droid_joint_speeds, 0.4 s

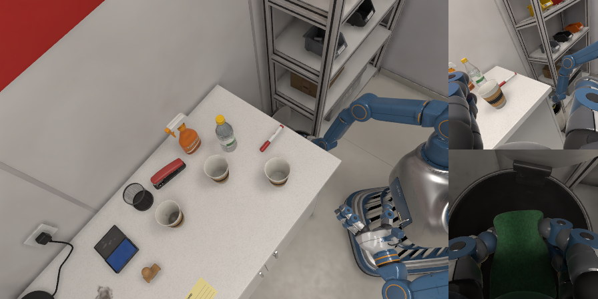R joints 48 98 7 60 10 -33 57, 486 -447 394, 52 -39 -76, -60 -80 0, 37, tips 0 -32 115, 15 26 117, -15 29 117. L joints -2 14 -20 109 69 88 -55, 432 117 1129, 11 -99 -7, -94 -8 -32, 115, tips 0 72 116, 15 -71 117, -15 -71 117. Torso joints 70. Camera 685 332 2076, 12 -44 -89, -98 8 -17

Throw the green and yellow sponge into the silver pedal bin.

[0.00, 0.19, -0.01, -0.32, -0.02, 0.14, -0.01, 0.81, 0.000, 0.000, 0.000, 0.000, 0.000, 0.000, 0.000, 0.000, 0.000, 0.00, 0.00, 0.00, 0.00, 0.00, 0.00, 0.00, 0.00, 0.000, 0.000, 0.000, 0.000, 0.000, 0.000, 0.000, 0.000, 0.000, 0.000]
